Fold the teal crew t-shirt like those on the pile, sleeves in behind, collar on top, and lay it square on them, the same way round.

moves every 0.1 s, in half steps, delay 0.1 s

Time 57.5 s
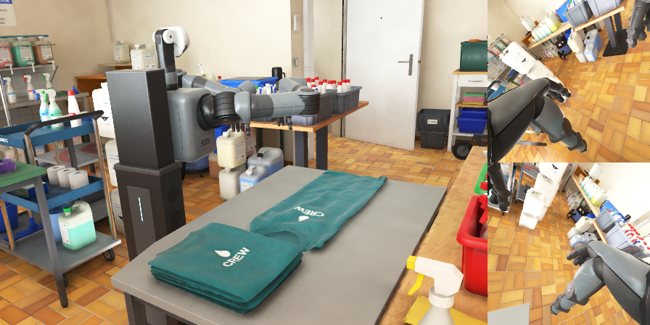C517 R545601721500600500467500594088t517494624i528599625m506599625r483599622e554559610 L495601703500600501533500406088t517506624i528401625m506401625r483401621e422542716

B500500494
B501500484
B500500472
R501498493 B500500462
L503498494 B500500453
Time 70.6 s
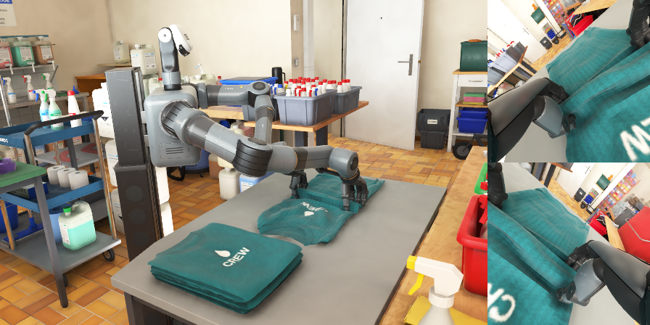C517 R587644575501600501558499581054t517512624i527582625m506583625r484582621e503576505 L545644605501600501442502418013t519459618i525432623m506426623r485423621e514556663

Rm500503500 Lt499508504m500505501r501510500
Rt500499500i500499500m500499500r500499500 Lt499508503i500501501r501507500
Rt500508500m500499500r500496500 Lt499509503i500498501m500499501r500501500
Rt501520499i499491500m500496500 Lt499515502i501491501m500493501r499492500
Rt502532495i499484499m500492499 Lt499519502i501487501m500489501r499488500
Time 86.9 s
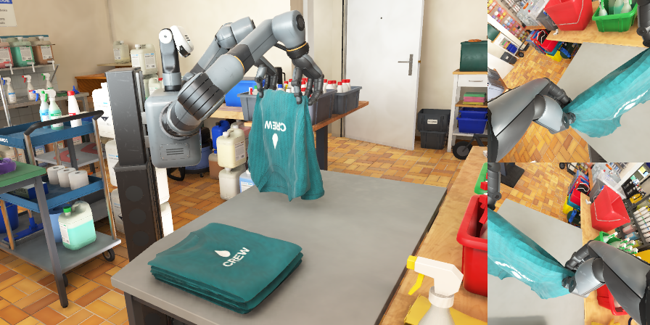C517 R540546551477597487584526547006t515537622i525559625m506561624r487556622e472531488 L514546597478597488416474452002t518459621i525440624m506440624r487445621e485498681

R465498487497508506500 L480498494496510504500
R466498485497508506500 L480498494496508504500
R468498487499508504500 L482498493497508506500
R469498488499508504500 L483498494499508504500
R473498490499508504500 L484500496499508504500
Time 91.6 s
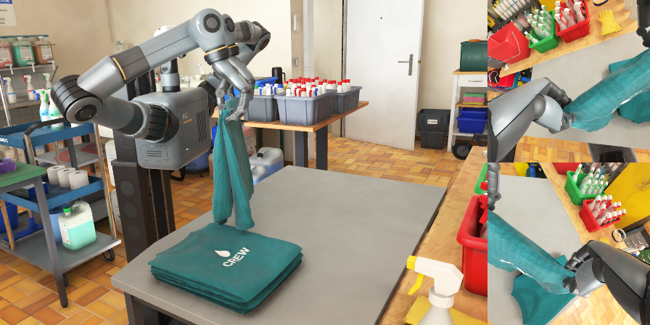C517 R481546504466594505593534486006t513537622i525558624m506561624r487556622e394528486 L489546556466594505407465514001t518459621i525440625m506441624r487445621e515499642

B500500422
R500500500 B500500424
Lr500501500 B500500429
B500500434
B500500440
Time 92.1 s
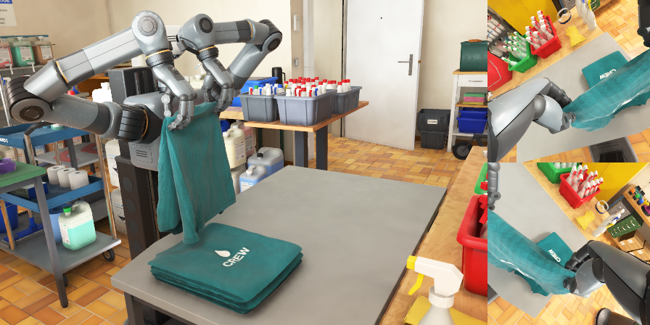C517 R450546492469594515585534461006t513537622i524558624m506561624r487556622e361528500 L472546540469594514415466539001t518459621i525440625m506441624r487446621e522499615

R501498501 B500500447
B500500456
Lt503473486 B500500465
R503500503 B500500474
B500500483
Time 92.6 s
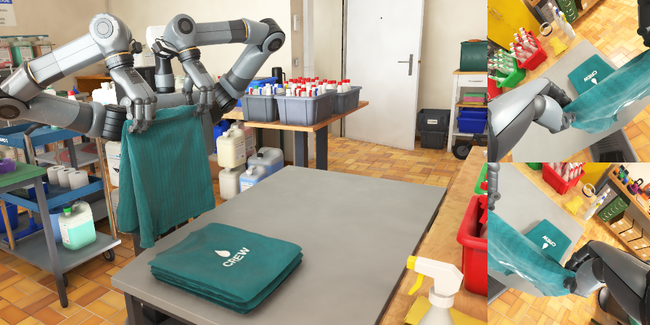C517 R431546489472594519578534447005t512537622i524558624m506561624r487556622e345528511 L461546533471594519422466552001t519458621i525440625m506441624r487446621e522499600

R504498501
R503498500
hold
hold
hold
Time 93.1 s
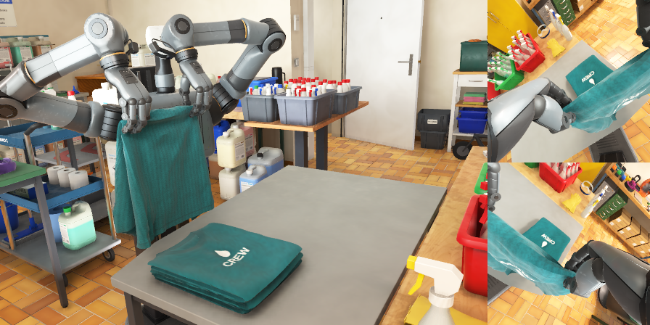C517 R430546489472594520577534446005t512537622i524558624m506561624r487556622e344528511 L460546533471594519423466553001t519458621i525440625m506441624r487446621e522499599

hold
hold
hold
hold
hold
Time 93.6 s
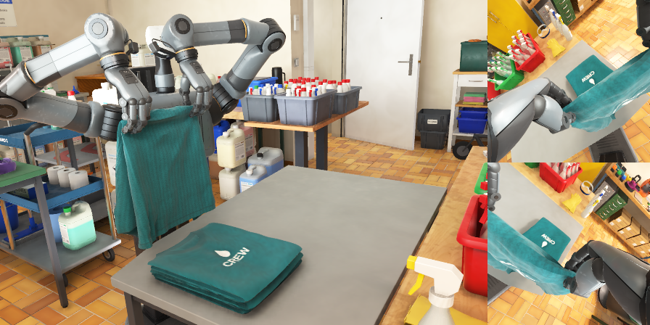C517 R430546489472594520577534447005t512537622i524558624m506561624r487556622e345528511 L460546533471594519423466553001t519458621i525440625m506441624r487446621e522499599

hold
hold
hold
hold
hold
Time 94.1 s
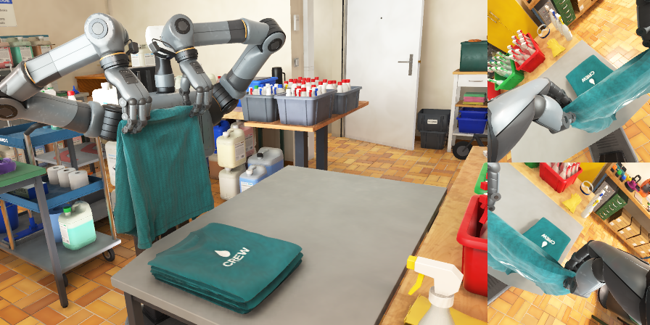C517 R430546489472594520577534447005t512537622i524558624m506561624r487556622e345528511 L460546533471594519423466553001t519458621i525440625m506441624r487446621e522499599

hold
hold
hold
hold
hold
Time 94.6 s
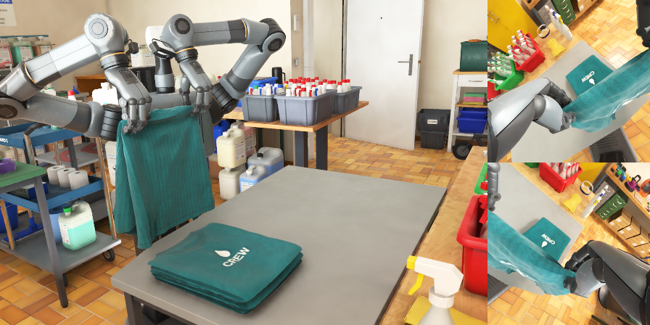C517 R430546489472594520577534446005t512537622i524558624m506561624r487556622e345528511 L460546533471594519423466553001t519458621i525440625m506441624r487446621e522499599

hold
hold
R500502503 L500502503
R500506503 L499506504
R499510504 L499510504
R499514507 L499514507
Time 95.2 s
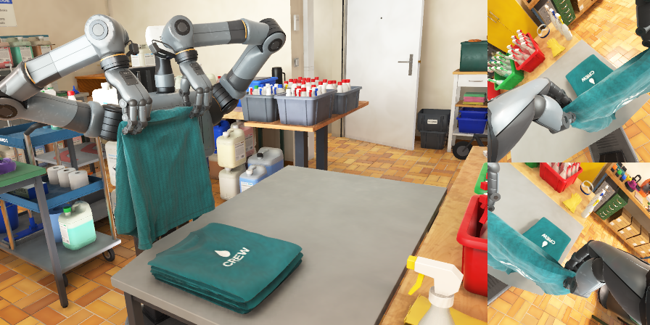C517 R430547490472594520577534447005t512537622i524558624m506561624r487556622e344528512 L460547533472594519423466553001t519458621i525440625m506441624r487446621e522499599

R497518508 L498518510
R497522511 L498522510
R498526513 L498526510
R497528511 L500528511
R501528507 L503530509
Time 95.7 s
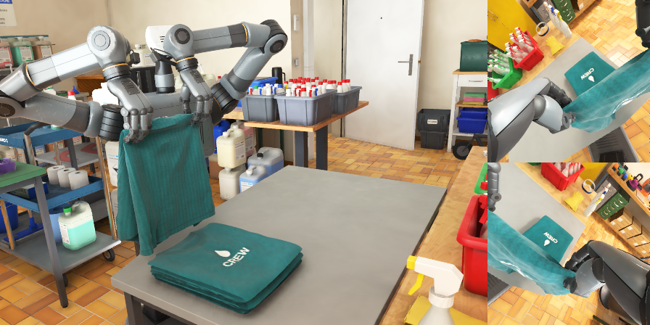C517 R430554493472594520577534446005t512537622i524558624m506561624r487556622e341528517 L459554536472594519423466553001t519458621i525440625m506441624r487446621e524501599

R507528501 L507528501501500501500
R514528495501500501500 L514526495
R519526487 L520526489501500501500
R521524485501500501500 L520526486
R521522485 L520524486501500501500
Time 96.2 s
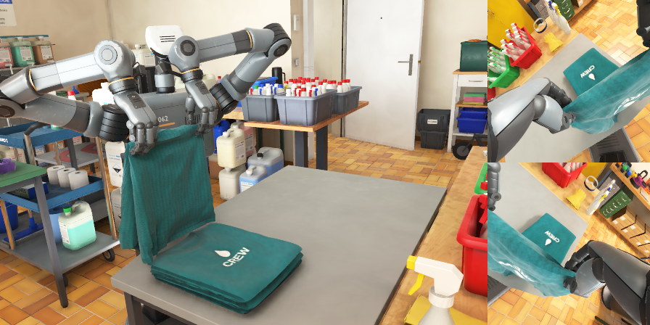C517 R434561491471593521577536447005t512537622i524558624m506561624r487556622e343528514 L463561534471593520423464553001t519458621i525440625m506441624r487446621e527504598

R520524486501500501500 L520522486
R520524486 L520522486500500503500
R520524486500500503500 L520524486
R520522486500500503500 L521524485501500501500
R521522485501502501500 L521524485501500501500
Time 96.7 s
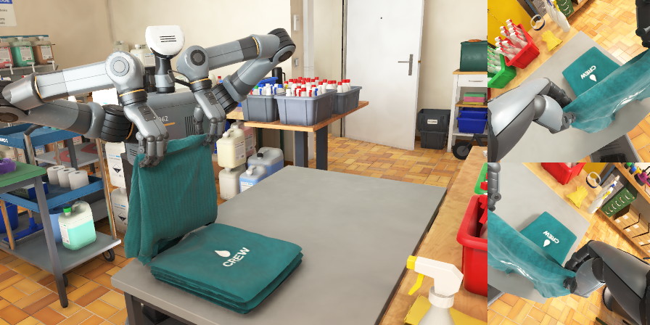C517 R439568487469593521576538447005t512537622i524558624m506561624r487556622e348531506 L469568530469593522424462552001t519458621i525440625m506441624r487446621e530508597

R520524483501502501500 L520522486500500503500e508510500
R520524486501500501500 L520522486e507508501
R520522486501500501500 L521522485501500501500
R520522486500500503500 L521524485
R520524486 L520524486501500501500
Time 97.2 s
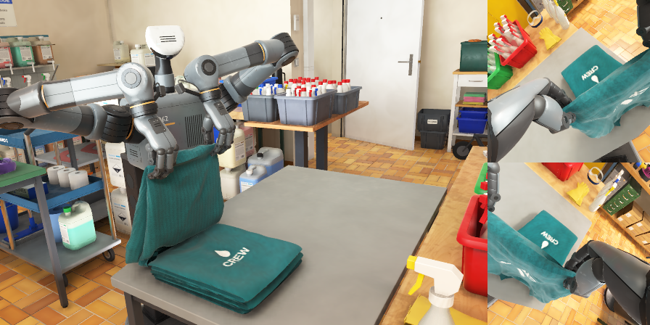C517 R445574483467592523575540447005t512537622i524558624m506561624r487556622e354535499 L475575526467592523424460552001t519458621i525440625m506441624r487446621e533512596

R521524485501500501500 L520524486
R520522486501500501500 L520522486500500503500
R519524485 L520522486
R519524485501500501500 L521524485501500501500
R520522486 L520524486503500503500
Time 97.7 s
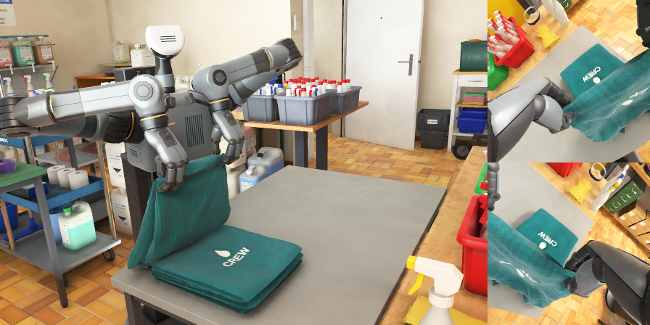C517 R450581479466591524575542448005t512537622i524558624m506561624r487556622e359539494 L480581522465591524425458551001t519458621i525440625m506441623r487446621e535516595

R521524485500500503500 L520524486
R521524485500500503500 L521522485
R520522486501500501500 L520524486500500503500
R520524486501500501500 L520522486
R520524486 L520522486501500501500
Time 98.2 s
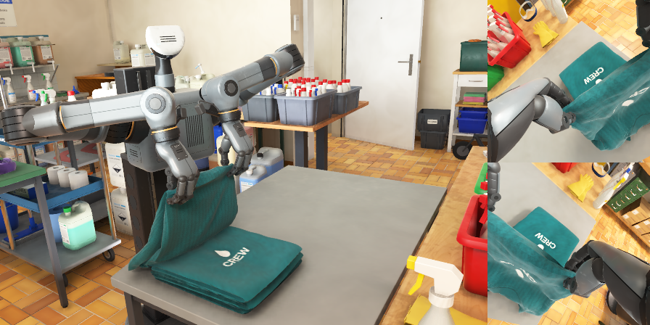C517 R456588474464590525574544449005t512537622i524558624m506561624r487556622e366544489 L486588518463590525426456551001t519458621i525440625m506441623r487446621e537520594

R520522486501500501500 L520524486501500501500
R520522486e523506489 L520524486501500501500
R519522485500500503500 L520522486501500501500
R519522487 L519520487500500503500e501506496
R516518487 L517518489
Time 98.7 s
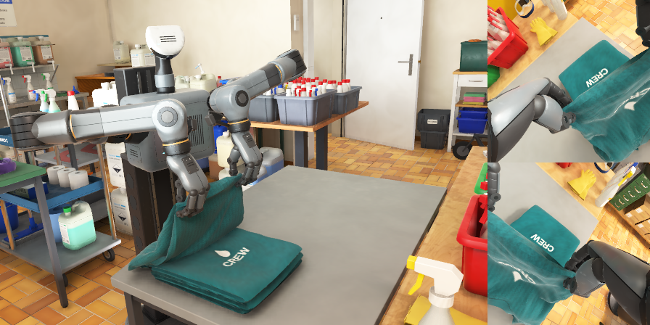C517 R462594470462589526573546449005t512537622i524558624m506561624r487556622e372547485 L492594514462589526427454550001t519458621i525440625m506441623r487446621e538524592

R513516490501500501500 L514516492
R511514492 L511514492501500501500
R510510493 L510510493
R507506496 L507508496
R503504497 L503504497
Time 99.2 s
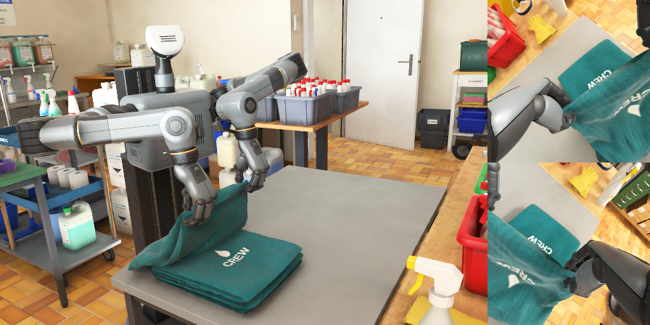C517 R465598468461588527573547450005t512537622i524558624m506561624r487556622e376549484 L495598511461588527427453550001t519458621i525440625m506441623r487446621e539526591

R501502499 L501502499
hold
hold
hold
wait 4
R503500497 L504500499
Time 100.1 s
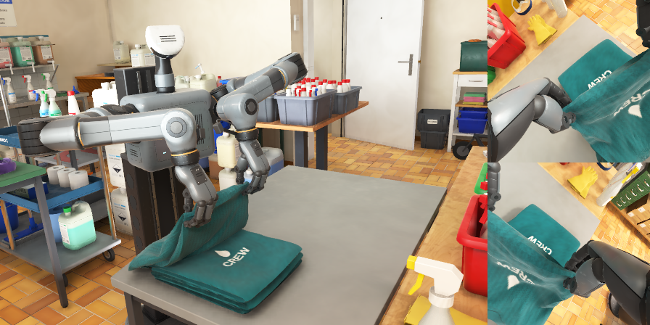C517 R465598468462588527573547450005t512537622i524558624m506561624r487556622e376549484 L495598511461588526427453550001t519458621i525440625m506441623r487446621e539526591

R506502494501500501500 L507502496
R511506492 L510506493501500501500
R516508490 L514508489
R519508487500500503500 L519508487501500501500
R520510486 L520510486
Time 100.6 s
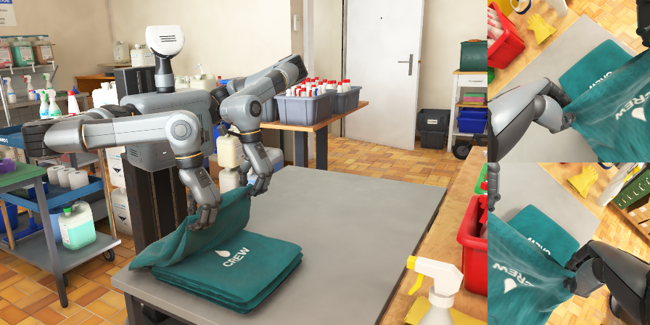C517 R468599466460588527572548450005t512537622i524558624m506561624r487556622e381551483 L498600509460588527428452550001t519458621i525440625m506441623r487446621e539528590

R520510486501500501500 L520510486501500501500
R520510486 L521510485
R521510485501500501500 L521512485500500503500
R519512485 L520512486
R517512486500500503500 L519512487501500501500
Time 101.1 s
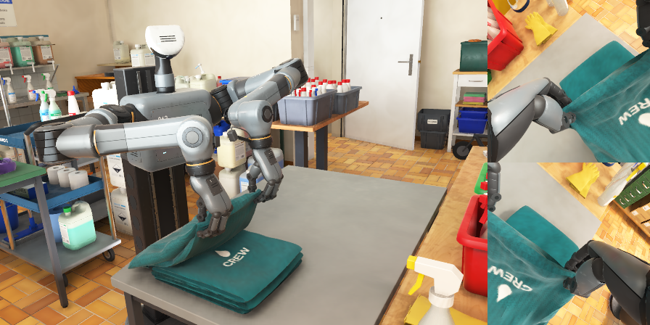C517 R474603461459587529571550451005t512537622i524558624m506561624r487556622e388554481 L504603505459587528429450549001t519458621i525440625m506441623r487446621e539531588

R519514487 L517514489501500501500
R519514487501500501500 L516514487500500503500
R516516487501500501500 L516516487500500503500
R516516487501500501500 L516516487503500503500
R516516487500500503500 L517516489
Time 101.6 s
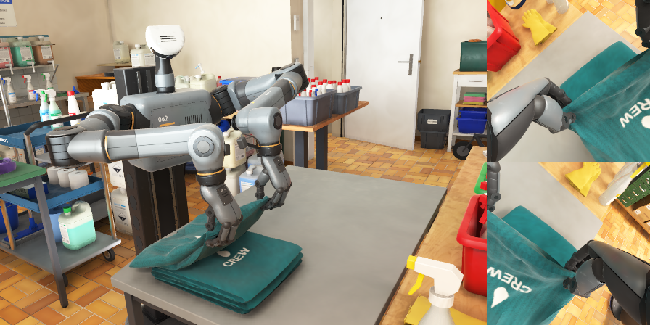C517 R479607458457585530570552451005t512537622i524558624m506561624r487556622e395556480 L509607501457585530430448548001t519459621i525440625m506441623r487446621e539535586

R516518487500500503500 L516516487501500501500
R514518489501500501500 L516518487500500503500e496508490
R513516490501502501500 L516516490500500503500
R513512493501500501500 L513512493
R510508493501500501500 L509510494501500501500
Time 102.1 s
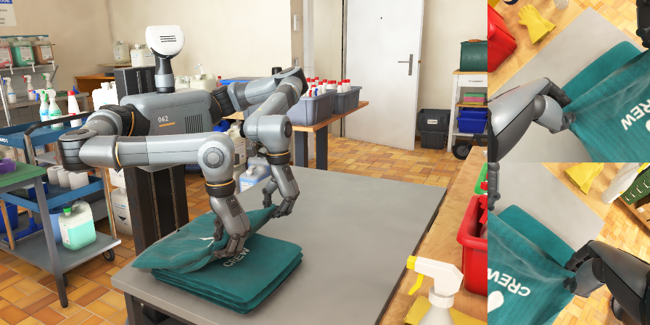C517 R483611455456584531569554452005t512537622i524558624m506561624r487556622e401559481 L513611498455584530431446548001t519459621i525440625m506441623r487446621e538538584

R507506496 L506506494
L503502497
R500500500
hold
hold
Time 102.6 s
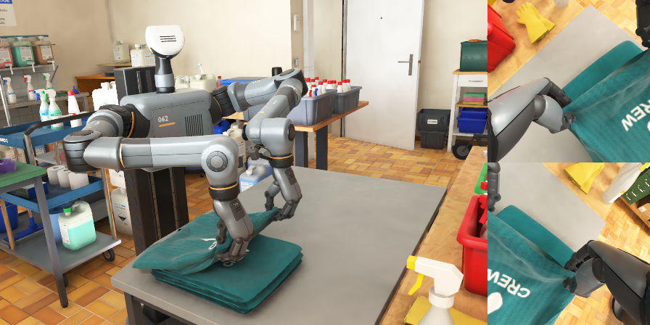C517 R484612454456584531569554452005t512537622i524558624m506561624r487556622e403559481 L513612498455584531431445548001t519459621i525440625m506441623r487446621e538539583

hold
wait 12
R501502499501500501500 L503502500
R506504497 L506504497
R511508494 L510508493501500501500
R513510490500500503500 L514512492
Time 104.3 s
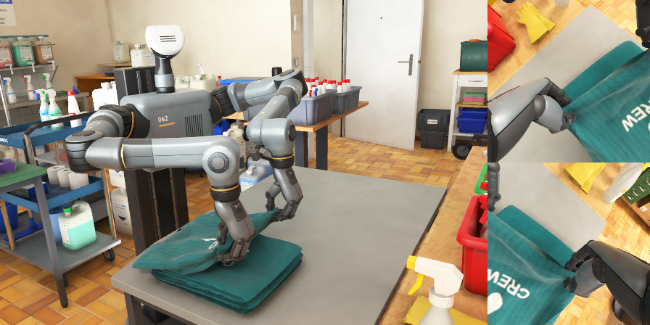C517 R485613454455584532569555452005t512537622i524558624m506561624r487556622e405560481 L515613497455583531431445547001t519459621i525440625m506441623r487446621e538540582

R513512490 L514514492501500501500
R514514492501500501500 L514514492501500501500
R516514490501500501500 L514514492
R516512490 L516514490500500503500
R514514492500500503500 L516514490
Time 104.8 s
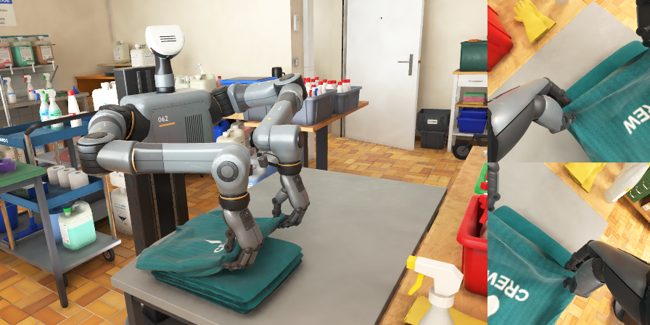C517 R489617451454582532568557453005t512537622i524558624m506561624r487556622e412561482 L519617494453582532432443547001t519459621i525440625m506441623r487446621e537543580

R514516492 L514514492501500501500
R511518492 L513516493
R510518493 L510520493
R510520493501500501500 L509522494501500501500
R510520493 L509520494
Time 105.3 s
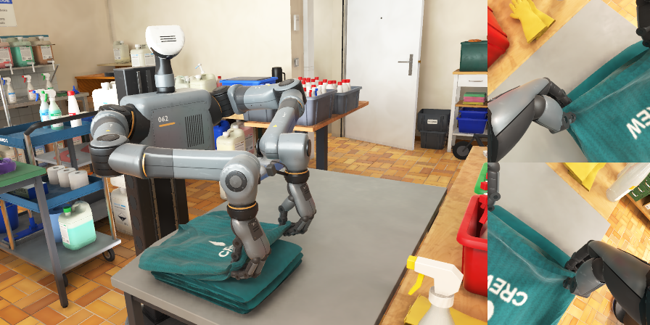C517 R492622449452581533567558453005t512537622i524558624m506561624r487556622e418564484 L522622493452581533433442546001t519459621i525440625m506441623r487446621e536547578

R509518494 L510518493
R506518494 L509518494m500509497
R504514496 L506514497
R506510497 L503510497
L503504497t503472486m500509496
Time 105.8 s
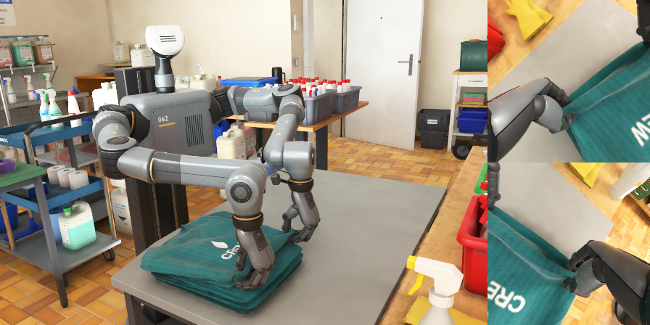C517 R494626448452581533567558454005t512537622i524558624m506561624r487556622e422566485 L524627491452581533433442546001t519459622i525440625m506441624r487446621e535550576

R500500500501500501500
hold
L499500501500500503500i498521491
hold
L501500501500500500500r500501500
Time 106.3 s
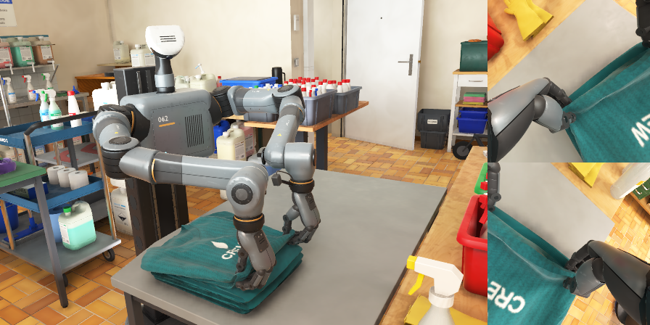C517 R494626448452581534566559454005t512537622i524558624m506561624r487556622e423566486 L524627491451581533434441546001t519459622i525440625m506441624r487446621e535551576

hold
R500500500 L500498500
hold
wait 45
R501500499 L501502499
R503500497t507525489i499485494m500491496r500499499 L503502497t502479490i499517494m500507497r500498500
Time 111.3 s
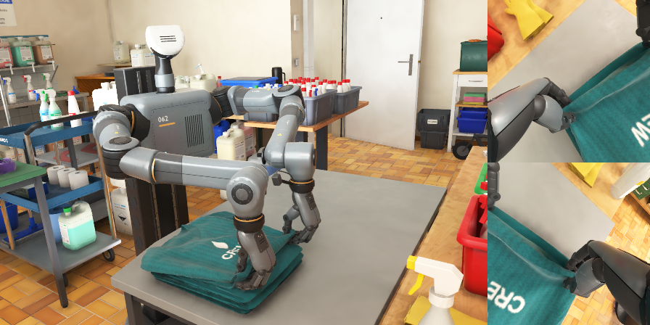C517 R494627448452581534566559454005t512537622i524558624m506561624r487556622e423566486 L524627491451581533434441546001t519459622i525440625m506441624r487447621e535551576

R504500499t505507498i500498499m500499499r500505499 L504502499t499497498i500505498m500499499r499492501
R504500499t504498501i500502500m500501500 L506500497t498507501i500500499m500499500r499493500
R506500497t504490501i501509500m500506500r499509499 L506498497t498514502i501493500m500493501r499491500
R507498496t503494501i500504500m500501500r500504500 L506498497t499510502i500496500m500497501r500497500
R507496496499500499500t502490500i501508500m500506500r499507500 L506496497499500499500t500512501i501492501m500493501r499493500
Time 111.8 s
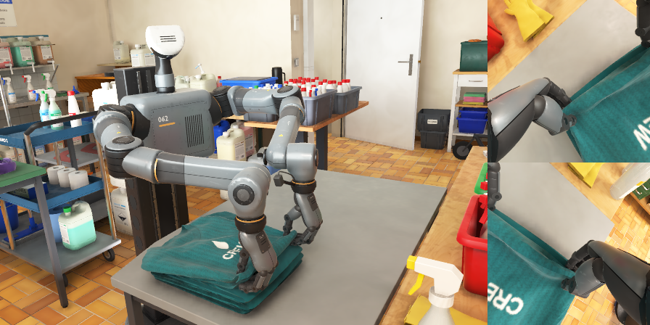C517 R495627447452581534566559454017t516530624i525564625m506564624r486563621e426566487 L525627490451581533434441546015t517468623i525437625m506437624r486438621e534551575

R506494494497500497500t501496500i500502500m500502500r500502500 L507494496497500497500t500503500i500499500m500498500r500497500
R507494496496500496500t500494500i501506500m500507500r499507500 L509492494499500496500t500506500i501494500m500494500r499493500e496492496
R510492493497500494500t499499500i500502500m500502500r500503500 L510492493499500496500t500500499i500499500m500499500r500498500e493488493
R511492492497500494500t499494500i501507500m500507500r499507500 L510492490494500494500t500505500i501494500m500494500r499493500e500494500
R513490490496500493500t500499500i500502500m500502500r500502500 L513492490493500493500t500501500i500499500m500498500r500498500e501494499
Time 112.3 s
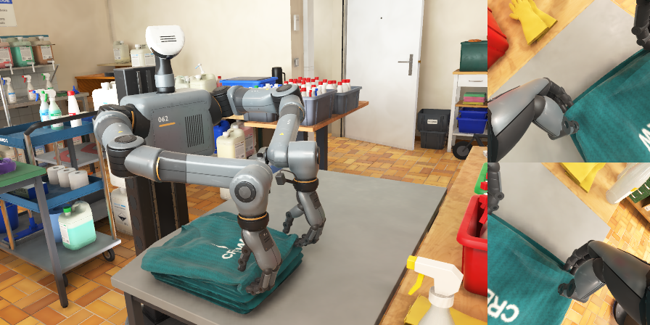C517 R498625445455583532568556453030t517523624i526570625m506570625r485570621e426565487 L528625488454583532432444547028t517476623i526431625m506431625r485431621e534550575

R514488492494500491500t500494500i501506500m500506500r499506500 L514488492494500491500t500506500i501494500m500493500r499494500
R514484492492500489500t500498500i500501500m500501500r500502500 L516484490493500490500t500502500i500499500m500499500r500499500
R514480489490500487500t500493500i501506500m500506500r499507500 L514480489490500487500t500507500i501494500m500494500r499494500
R511478489490500487500t500498500i500501500m500501500r500501500e477486491 L513476490489500486500t500502500i500499500m500499500r500499500
R513472493489500486500t500494500i501506500m500506500r499506500 L511472492490500484500t500506500i501494500m500494500r499494500
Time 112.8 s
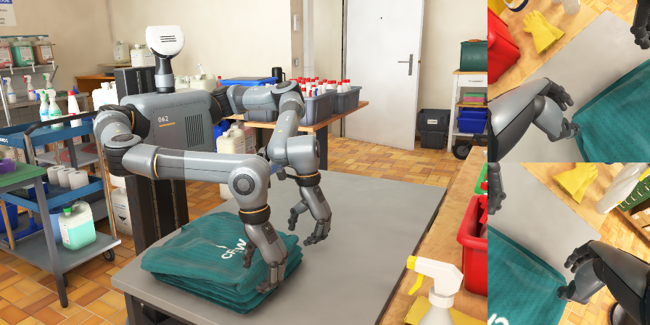C517 R502621442463589526573545449043t517517624i526577625m506577625r485577621e423563485 L532621485463589525427455551041t517482624i526425625m506424625r485424621e535546576

R511466494489500486500t500498500i500501500m500502500r500501500 L511468494490500484500t500501500i500499500m500499500r500499500
R507460496490500484500t500493500i501507500m500507500r499506500 L507460496489500486500t500506500i501494500m500494500r499494500
R503456497490500484500t500498500i500502500m500501500r500501500 L503454497489500486500t500502500i500499500m500499500r500499500
R497450500490500487500t500494500i501506500m500506500r499506500 L499450501490500487500t500507500i501493500m500494500r499493500
R493446504492500489500t500498500i500502500m500502500r500502500 L494446506493500490500t500502500i500498500m500499500r500498500
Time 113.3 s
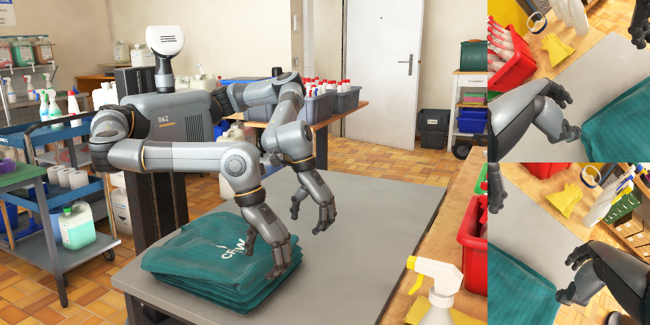C517 R505611440476596516579529445054t517511624i527582625m506582625r484582621e413560482 L535611484476596516421471555050t516487624i527420625m506420625r484420621e536538580

R489440508493500490500t500493500i501507500m500507500r499507500 L487442510494500491500t500506500i501494500m500493500r499494500e500460517
R483440514496500493500t500498500i500502500m500502500r500502500 L481438513494500491500t500502500i500498500m500498500r500498500
R474438519499500496500t500493500i501506500m500507500r499507500 L474438517t500507500i501493500m500493500r499493500
R469438522t500497500i500503500m500503500r500503500 L469438522t500502500i500498500m500498500r500498500
R462438526501500501500t500492500i501507500m500507500r499507500e458468499 L463438528501500501500t500507500i501494500m500493500r499493500
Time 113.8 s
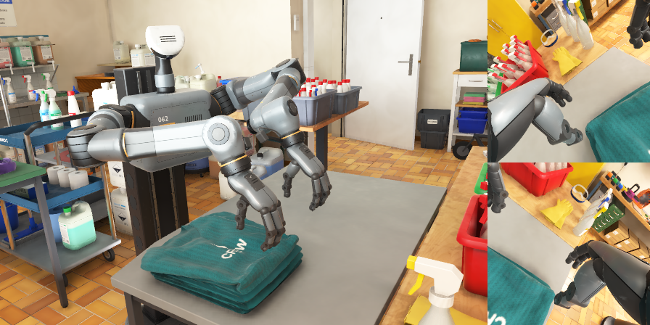C517 R500594444483598512580521444069t517504624i527589625m506590625r484590621e402554481 L530594487483598511419479556065t516494624i527412625m506412625r484412621e537528586

R456440532503500503500t500497500i500503500m500503500r500503500 L457440531503500503500t500503500i500497500m500497500r500497500
R451442536504500504500t500493500i501506500m500507500r499507500 L450442535504500504500t501508500i501492500m500492500r499493500
R447446538504500504500t500496500m500504500r500504500 L446446539504500504500t501504500i500497500m500497500r500497500e493464521
R443450539504500504500t500494500i501506500m500506500r499506500 L444450540504500504500t500508500i501493500m500492500r499493500e493464521
R440452542503500506500 L442454543504500504500t500504500i500497500m500496500r500496500e494470520
